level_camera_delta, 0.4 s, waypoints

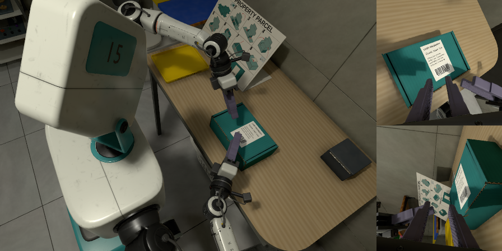R 203 743 407, 36 9 93, -10 99 -6, 40. L 199 719 509, 35 86 -36, 16 -44 -89, 27. Base. Camera 891, 4 85 53, 100 -5 0

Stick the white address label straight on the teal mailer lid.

R499495500500500500500 L459455553500501501533 B500500500
